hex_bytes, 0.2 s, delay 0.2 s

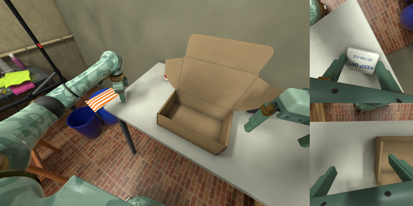R 307 258 130, 0 100 0, -94 0 33, 110. L -184 436 451, 0 100 0, -25 0 97, 63. Base. Camera 455, 0 74 68, 100 0 0

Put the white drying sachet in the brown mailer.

8008008008008008000007AD7C970780C7F784882D800800800
